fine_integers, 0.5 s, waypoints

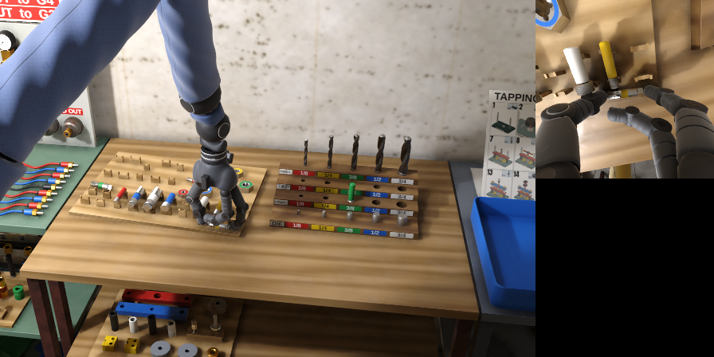R 233 -883 33, 1 0 -100, -93 -38 0, 32, tips 0 -41 178, 15 41 179, -15 -15 154. Base. Camera -827 -118 967, 64 -56 -53, -66 -76 1
23272,-88336,3349,-26065,17487,-67,3172,0,-4135,17836,1517,4068,17913,-1517,-1494,15367,0,0,0

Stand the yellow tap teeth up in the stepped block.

23281,-88335,3311,-26064,17481,-61,1434,0,-3229,17957,1517,3750,18047,-1517,-1527,15395,-1,-2,-3
